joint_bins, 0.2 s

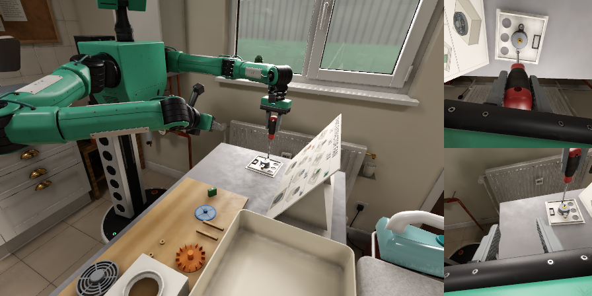R joints 71 71 -74 111 -44 50 -64, 538 -219 234, 11 88 -46, 99 -12 1, 56. L joints 88 3 -82 51 -97 94 -58, 739 -9 176, 0 0 -100, -96 27 0, 33. Torso joints 663. Base. Camera 810 -886 525, -28 84 -47, 94 33 3

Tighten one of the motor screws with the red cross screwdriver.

128 128 128 128 128 128 128 131 129 127 126 127 129 128 89 0 128 128 128 128
